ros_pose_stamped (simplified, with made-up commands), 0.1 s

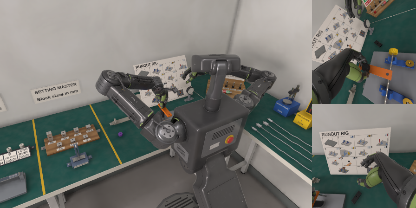R 501 -231 202, 17 62 -76, 96 -27 0, 45, tips 15 17 124, 24 76 126, 6 76 126, -10 40 66, -21 39 60. L 410 -5 127, 0 1 -100, -67 75 1, 25, tips 15 -28 124, 24 -68 125, 6 -67 125, -9 -40 59, -21 -40 54. Base. Camera -507 581 882, 71 -42 -57, -49 -87 2
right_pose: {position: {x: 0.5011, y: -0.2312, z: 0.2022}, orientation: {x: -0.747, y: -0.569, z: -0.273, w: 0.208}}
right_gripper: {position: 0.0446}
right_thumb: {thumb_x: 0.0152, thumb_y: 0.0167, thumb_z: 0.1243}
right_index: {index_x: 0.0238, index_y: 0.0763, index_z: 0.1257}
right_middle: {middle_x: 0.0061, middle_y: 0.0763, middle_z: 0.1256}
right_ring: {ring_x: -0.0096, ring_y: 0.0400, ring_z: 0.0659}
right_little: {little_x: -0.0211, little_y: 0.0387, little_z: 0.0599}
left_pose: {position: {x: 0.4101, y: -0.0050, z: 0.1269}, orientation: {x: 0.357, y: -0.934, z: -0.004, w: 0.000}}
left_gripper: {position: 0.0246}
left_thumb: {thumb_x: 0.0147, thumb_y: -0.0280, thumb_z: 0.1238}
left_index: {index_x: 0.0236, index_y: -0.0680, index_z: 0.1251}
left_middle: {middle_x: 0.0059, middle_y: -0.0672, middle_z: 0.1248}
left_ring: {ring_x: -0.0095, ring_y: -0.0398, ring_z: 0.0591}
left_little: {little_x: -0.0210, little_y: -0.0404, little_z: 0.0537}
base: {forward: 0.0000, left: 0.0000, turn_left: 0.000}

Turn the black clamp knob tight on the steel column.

right_pose: {position: {x: 0.5006, y: -0.2317, z: 0.2026}, orientation: {x: -0.747, y: -0.569, z: -0.274, w: 0.208}}
right_gripper: {position: 0.0449}
right_thumb: {thumb_x: 0.0153, thumb_y: 0.0166, thumb_z: 0.1243}
right_index: {index_x: 0.0238, index_y: 0.0761, index_z: 0.1257}
right_middle: {middle_x: 0.0060, middle_y: 0.0768, middle_z: 0.1252}
right_ring: {ring_x: -0.0097, ring_y: 0.0400, ring_z: 0.0658}
right_little: {little_x: -0.0208, little_y: 0.0386, little_z: 0.0600}
left_pose: {position: {x: 0.4089, y: -0.0062, z: 0.1276}, orientation: {x: 0.221, y: -0.975, z: -0.002, w: 0.002}}
left_gripper: {position: 0.0099}
left_thumb: {thumb_x: 0.0163, thumb_y: -0.0418, thumb_z: 0.1199}
left_index: {index_x: 0.0226, index_y: -0.0599, index_z: 0.1231}
left_middle: {middle_x: 0.0060, middle_y: -0.0607, middle_z: 0.1227}
left_ring: {ring_x: -0.0095, ring_y: -0.0408, ring_z: 0.0576}
left_little: {little_x: -0.0212, little_y: -0.0410, little_z: 0.0524}
base: {forward: -0.0001, left: 0.0001, turn_left: 0.000}
